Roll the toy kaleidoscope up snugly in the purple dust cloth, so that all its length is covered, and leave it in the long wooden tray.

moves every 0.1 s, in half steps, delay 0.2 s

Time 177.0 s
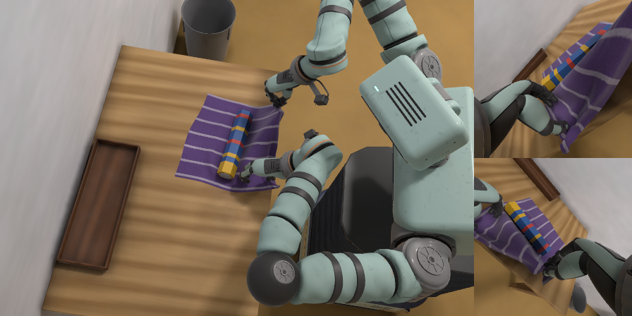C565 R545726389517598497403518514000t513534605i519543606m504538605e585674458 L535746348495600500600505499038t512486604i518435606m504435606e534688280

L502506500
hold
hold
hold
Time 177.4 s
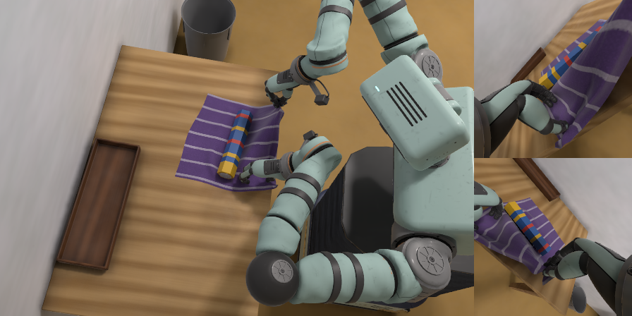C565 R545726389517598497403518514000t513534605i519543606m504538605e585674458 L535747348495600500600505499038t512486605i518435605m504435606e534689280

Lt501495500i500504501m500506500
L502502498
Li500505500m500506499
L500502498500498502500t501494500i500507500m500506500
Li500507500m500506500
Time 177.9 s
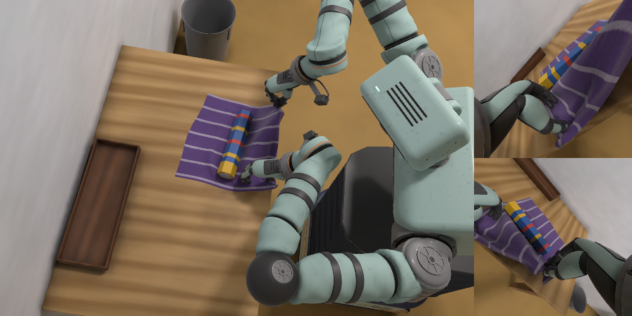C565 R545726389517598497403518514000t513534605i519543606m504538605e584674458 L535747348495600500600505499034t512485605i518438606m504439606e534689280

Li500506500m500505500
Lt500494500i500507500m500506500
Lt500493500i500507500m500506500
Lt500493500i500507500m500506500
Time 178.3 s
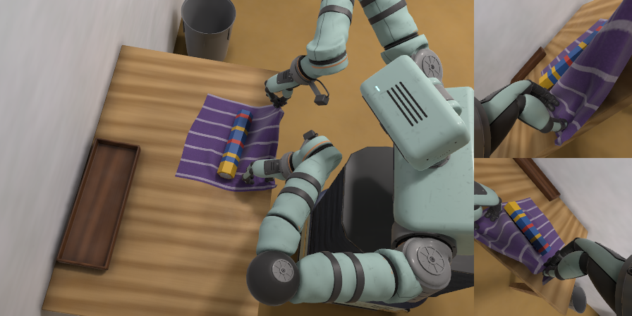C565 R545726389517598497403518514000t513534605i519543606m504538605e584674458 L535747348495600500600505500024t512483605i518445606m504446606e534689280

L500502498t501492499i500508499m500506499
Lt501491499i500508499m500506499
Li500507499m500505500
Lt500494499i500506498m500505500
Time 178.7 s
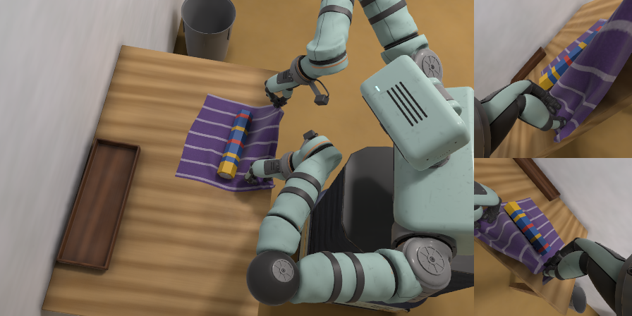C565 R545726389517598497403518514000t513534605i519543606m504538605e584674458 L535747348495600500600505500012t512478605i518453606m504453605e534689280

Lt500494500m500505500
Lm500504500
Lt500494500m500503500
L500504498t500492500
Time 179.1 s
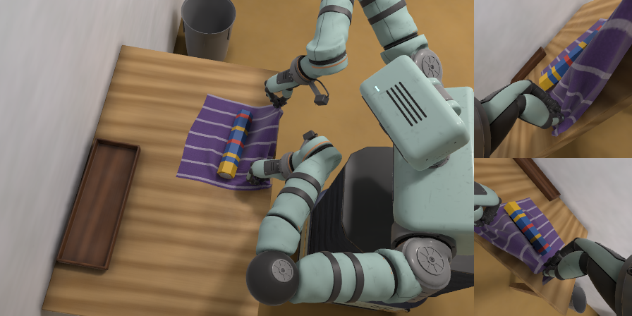C565 R545726389517598497403518514000t513534605i519543606m504538605e584674458 L535748348495600500600505500000t513472604i518460605m504459605e534689280

Lt500491499
L500504498t500493499i500498501
Lt501486496i499504499m500504498
L500502498t502480492i498510496m501506496
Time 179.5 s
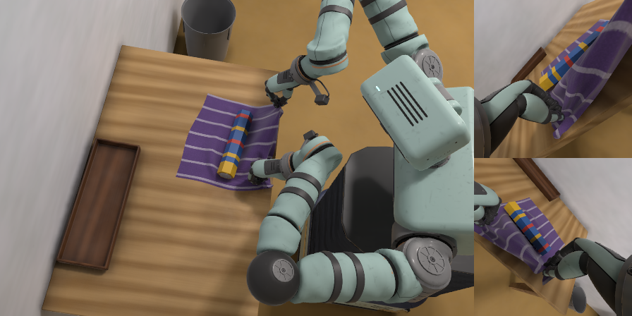C565 R545726389517598497403517514000t513534605i519543606m504538605e584674458 L535747348494600500600506500000t512470606i518460605m503461606e534689280

Lt503476489i498513494m501508495
Lt503477490
L502502498
L502502498
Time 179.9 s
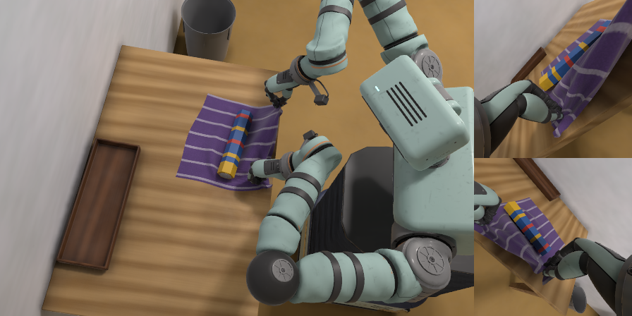C565 R545726389517598497403518514000t513534605i519543606m504538605e584674458 L535747348494600500600506500000t512468605i516459605m504461606e534689280

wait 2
Rm501489493
hold
L501494496501502496500
R502498500 L501482492499506492500
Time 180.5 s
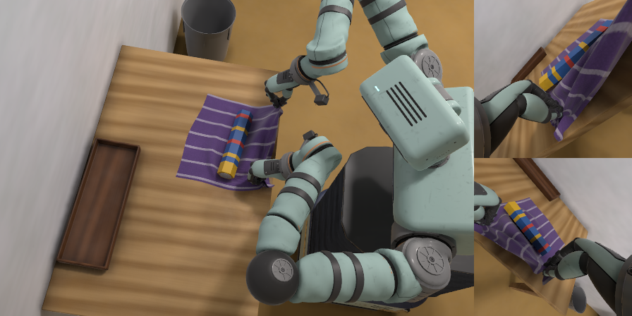C565 R545726389517598497403518514000t513534605i519543606m504538605e584674458 L535748348494600500600506500000t513466605i519460605m504461606e534689280

R502496502 L500474488498508489500
L501468486498508487500
R504496501 L501466486500506488500
R504498501 L500466488500506488500
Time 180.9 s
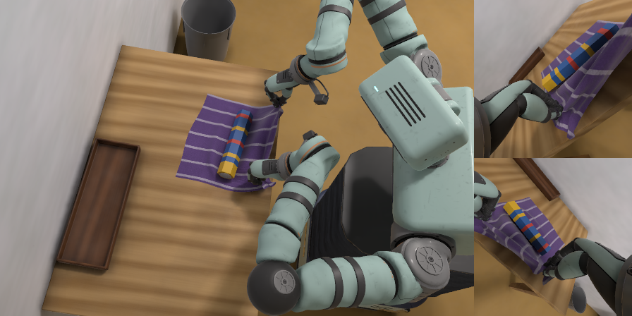C565 R545726389517598497403518514000t513534605i519543606m503538605e585674458 L535745346499600500600501496000t512463604i519460605m504465604e535688276

R502498502 L500468488498508487500
R502498502 L500468488498508487500
L500468488498508487500
R504496501 L500470488498508489500
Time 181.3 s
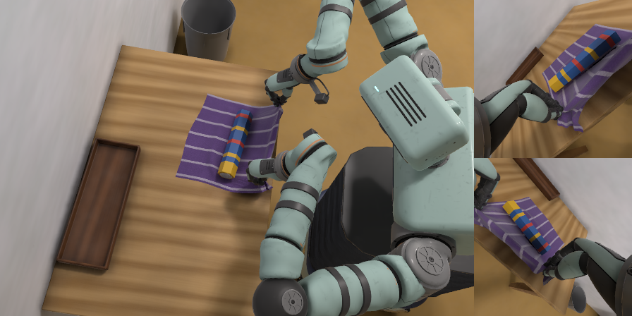C565 R545726390517598497403518514000t513534605i519543606m503538605e585674459 L535738344509600499599491491000t512463604i519460605m504465604e537686269

L502478490499506492500
hold
L500496498
hold
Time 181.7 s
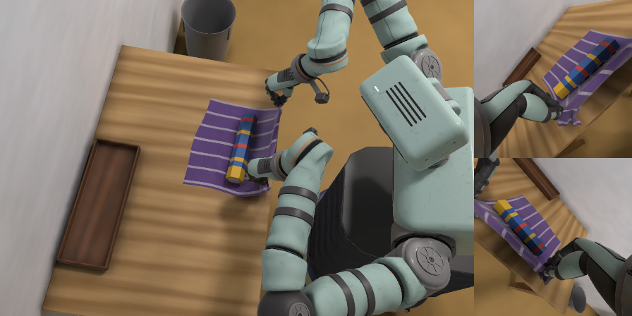C565 R546726390517598497403518514000t513534605i519543606m503538605e586674459 L535732341518598497597482485000t512463604i519460605m504465604e538685265

hold
hold
R481500503500502498500 L484500499498502498500
R458502505499504494500 L465500502499506494500
R442506506500508490500 L455502502498508489500e490538500
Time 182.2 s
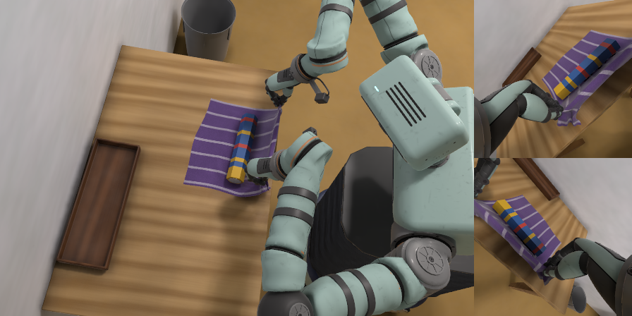C565 R545726390517598497403518514000t513534605i519543606m503538605e586674459 L535732341518598497597482485000t512463604i519460605m504465604e539685265

R435510508500510488500 L453504503498508489500
R435518510498506489500 L454506506498504489500
R439524511498502491500 L458508507498502491500
R449526511499500494500 L464512508499502494500
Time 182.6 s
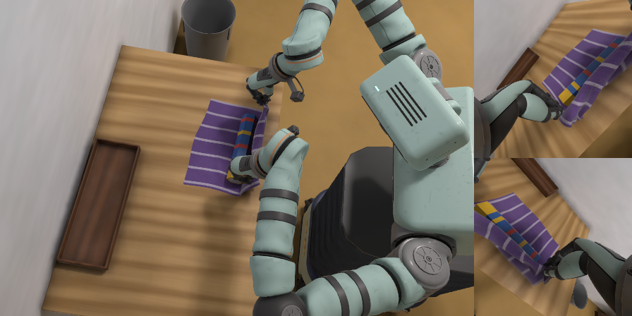C565 R534727391525597496405525519000t513534605i519543606m503538605e580675456 L526732342525597495595475481000t512461603i519461605m504464604e537691265

R458528508499500496500 L468514506499500496500
R464528508499500496500 L473514505499500496500t501503501i499498501m500494501
R470528507 L477514506499500496500
R479528504500500498500 L481516505t501502501
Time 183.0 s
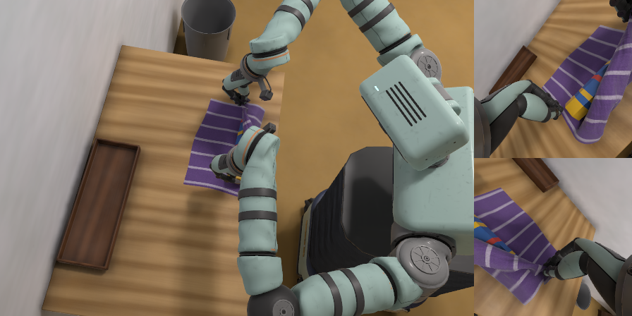C565 R522734393531595494407531520000t513534605i519543606m503538605e574680453 L517735343531595493593468480000t512461603i519461605m504464604e535695268

R487526504 L487516504500500498500t500496499i499505499m500498501
R498522500500500500500 L494516501t500499499i499503499m499498501
R507520497 L500516500t500501499
R506512499 Li500501499m499498501
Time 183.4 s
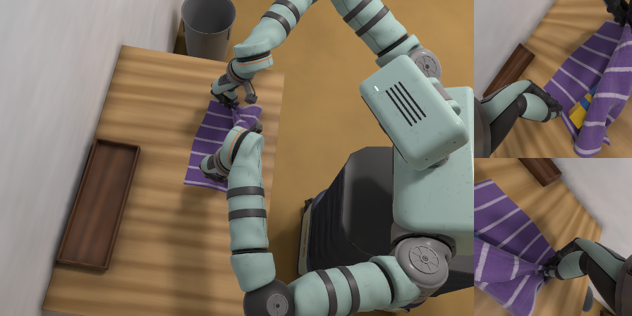C565 R516740395533594494408534519000t513534605i519543606m503538605e571683451 L512739345534594492592465480000t512462604i519457606m504461604e534698270

R504502501 L502500498t500500499i500502499
Lt500499499
hold
L502496500
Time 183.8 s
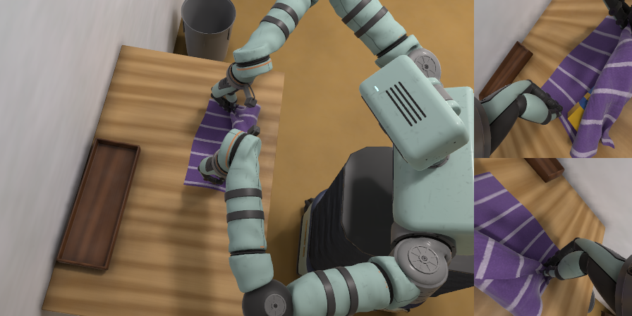C565 R517744394533594494408533519000t513534605i519543606m503538605e571685452 L512742345534594493592465480000t512463603i518459605m503461604e534700270

L502492500i501500500m499497501
L508476499501500506500t500504501i501494502m499493502
L518458499502498513500t499514501i502486502m498485503
L529452499503496517500t500520501i501480502m499482502
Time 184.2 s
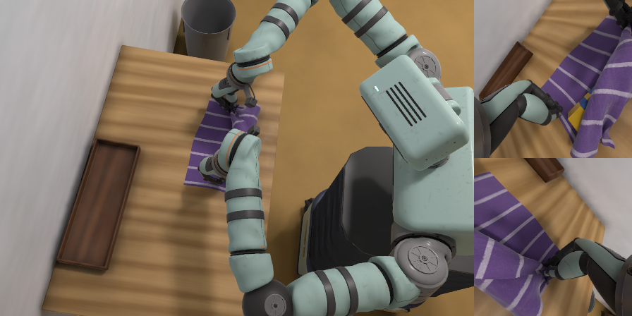C565 R517744394533594494408533519000t513534605i519543606m503538605e571685452 L512742345534594493592465480000t512463603i519459605m503461604e534700270

L538456501505496519500i500483500m500484500
L544470504504490521500i499492498m501491499e504478501
L544484504504484525500t501503500i499494497
L552492504503482527500i499497498
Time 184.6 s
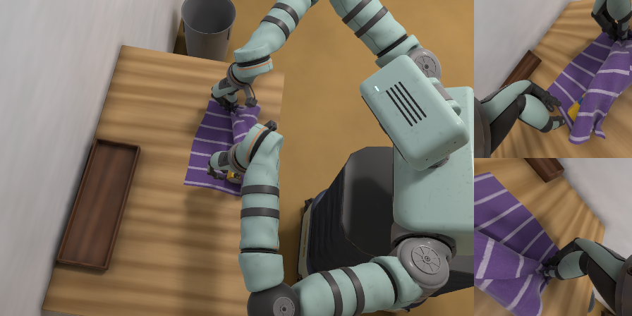C565 R517744394533594494408533519000t513534605i519543606m503538605e571685452 L516734345524597495595476481019t511478604i520446608m501445607e536692268

L560492505501482527500m501500500
L556492504502484523500
L546494504503488519500
L526498501500492510500t501499501i499501500
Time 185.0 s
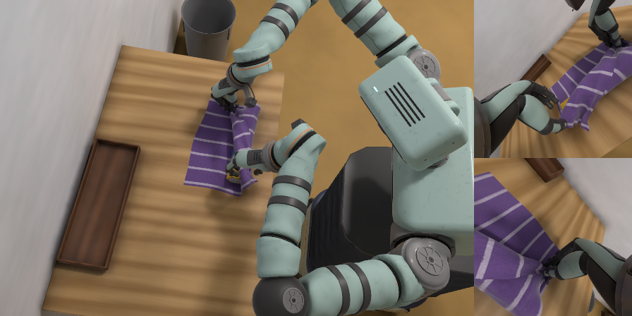C565 R517744394533594494408534519000t513534605i519543606m503538605e571685452 L528731346502600499600498494032t512483604i518439605m502439606e537683272

L508498499
L502496500500500500500
hold
L502496498
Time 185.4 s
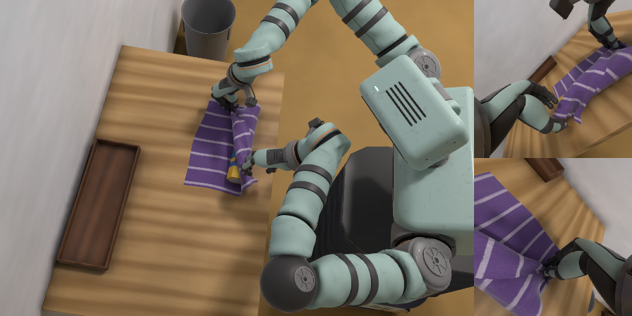C565 R517744395533594494408533519000t513534605i519543606m503538605e571685452 L534731347493600500600507500031t513483605i518439605m503439606e539677277

hold
Lt500503500i500496501m500504498
Lt500511501i499486502m501515489
Lt500521500i497477500m501523474
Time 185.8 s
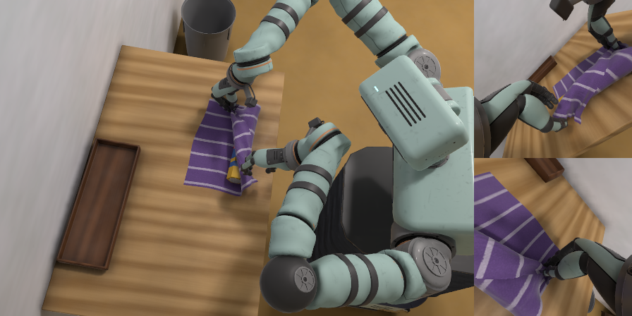C565 R517744394533594494408533519000t513534605i519543606m503538605e571685452 L534731347493600500600507500030t513482605i517439605m503439605e539677276

Lt500524498i496478498m502520466
Lt500518497i496485496m501509473
Li498493498m501502483
hold
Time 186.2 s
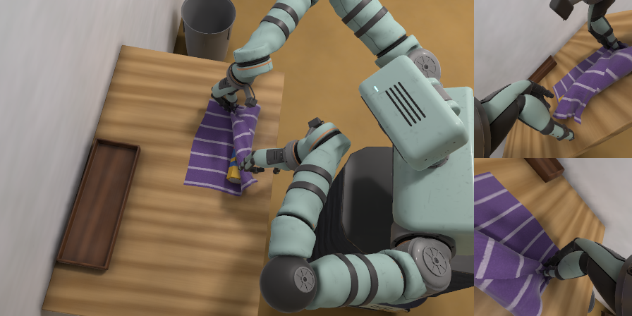C565 R517744394533594494408533519000t513534605i519543606m503538605e571685452 L534731347493600500600507500048t513500605i515418606m504462581e539677276

Lt500502500m500500496
Lm500500498
hold
Lt500492502i500502501
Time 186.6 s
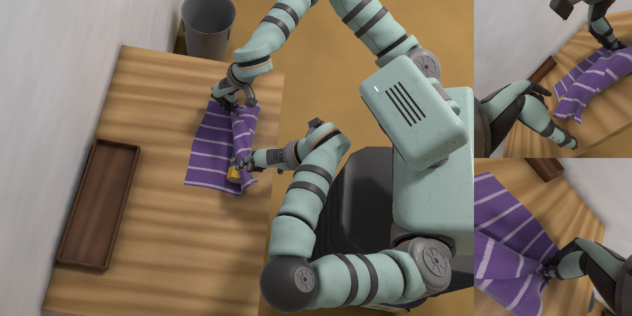C565 R517744394533594494408533519000t513534605i519543606m503538605e571685452 L534731347493600500600507500060t513511603i513411604m505464563e539677276

L502500498t500488501i500508501
L502502498t500488501i500511501
L502504500t500489500i500512501
L502504500500500498500t500490500i500508499
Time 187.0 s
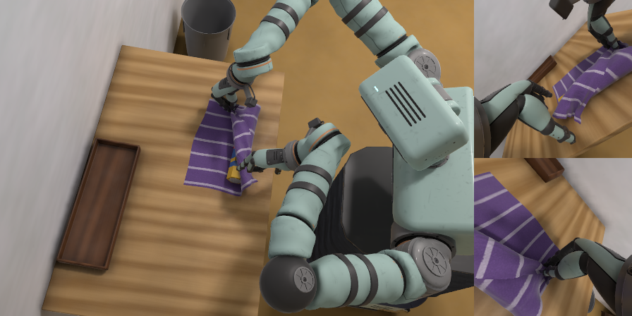C565 R517744394533594494408533519000t513534605i519543606m503538605e571685452 L534731347493600500600507500049t513502605i513417606m505464563e539677276

L502502498t500489500i500508499
L502502498t500488500i500510500
L502504498t500490500i500512500
L502504498t500501500i500501500
